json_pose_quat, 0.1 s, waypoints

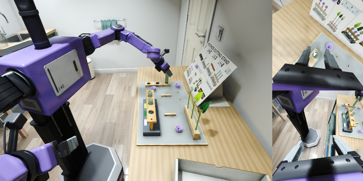R 345 -328 1107, -31 69 -66, 83 54 17, 94. L 532 467 932, 40 42 -82, 73 -69 0, 46. Base. Camera 642 -479 1449, -29 77 -57, 95 31 -6
{"right": {"position": [0.345, -0.328, 1.107], "rotation": [0.321, -0.403, -0.816, -0.262], "gripper": 0.094}, "left": {"position": [0.532, 0.467, 0.932], "rotation": [0.119, -0.875, -0.378, -0.279], "gripper": 0.046}, "base": [0.000, 0.000, 0.000]}

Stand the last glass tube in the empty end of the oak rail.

{"right": {"position": [0.346, -0.328, 1.108]}, "left": {"position": [0.532, 0.468, 0.933], "gripper": 0.012}}
